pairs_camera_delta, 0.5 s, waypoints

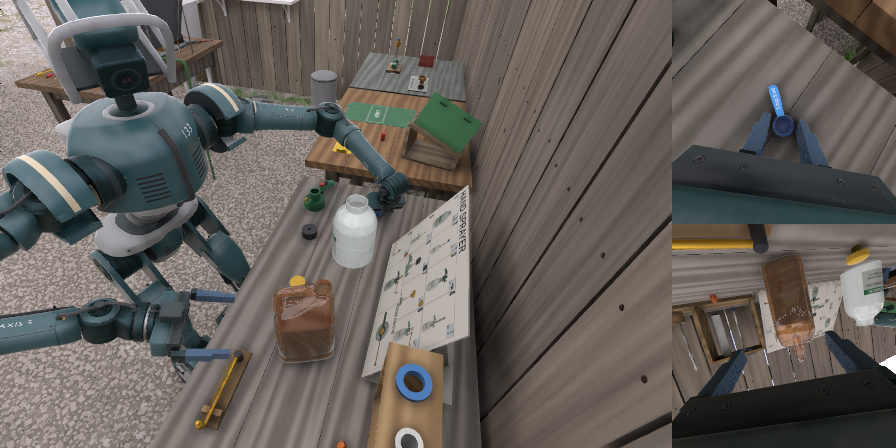R -212 194 654, 95 12 29, -14 -68 72, 110. L 140 -42 1128, -11 30 95, 99 -9 14, 37. Base. Camera 746, 3 -74 -68

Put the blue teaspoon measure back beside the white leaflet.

R: position x=+0 y=+0 z=+0 | L: position x=+0 y=+1 z=+1 rotation rx=+0.0 ry=+0.1 rz=+0.0 grip=-4 | base forward=+0 left=+0 turn_left=+0.0
